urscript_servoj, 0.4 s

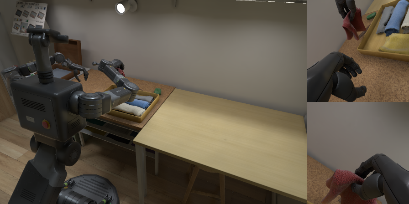R joints 80 5 -69 76 6 -71 68, 697 50 946, 53 4 -85, 85 0 53, 8, tips 15 35 124, 21 59 126, 4 58 125, -13 52 122, -27 53 109. L joints 76 65 -63 100 92 -58 -9, 536 270 895, 3 -10 -99, -75 65 -9, 30, tips 15 -25 125, 21 -69 126, 4 -69 126, -12 -70 122, -27 -72 110. Torso joints 207. Base. Camera -559 -797 1602, 77 34 -54, 40 -92 -1
servoj([1.4020, 0.0939, -1.2051, 1.3345, 0.1132, -1.2417, 1.1918]) # right
rq_move(234) # right
set_thumb([0.015, 0.035, 0.124]) # right
set_index([0.021, 0.059, 0.126]) # right
set_middle([0.004, 0.058, 0.125]) # right
set_ring([-0.013, 0.052, 0.122]) # right
set_little([-0.027, 0.053, 0.109]) # right
servoj([1.3329, 1.1263, -1.0955, 1.7446, 1.6033, -1.0149, -0.1625]) # left
rq_move(176) # left
set_thumb([0.015, -0.025, 0.125]) # left
set_index([0.021, -0.069, 0.126]) # left
set_middle([0.004, -0.069, 0.126]) # left
set_ring([-0.012, -0.070, 0.122]) # left
set_little([-0.027, -0.072, 0.110]) # left
set_torso([0.207])
set_base([0.000, 0.000, 0.0000])

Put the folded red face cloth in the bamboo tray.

servoj([1.4023, 0.0627, -1.2031, 1.2258, 0.1021, -1.1619, 1.1855]) # right
rq_move(255) # right
set_thumb([0.016, 0.049, 0.120]) # right
set_index([0.021, 0.049, 0.122]) # right
set_middle([0.004, 0.052, 0.123]) # right
set_ring([-0.012, 0.051, 0.122]) # right
set_little([-0.027, -0.073, 0.109]) # left
set_base([0.000, 0.000, 0.0001])
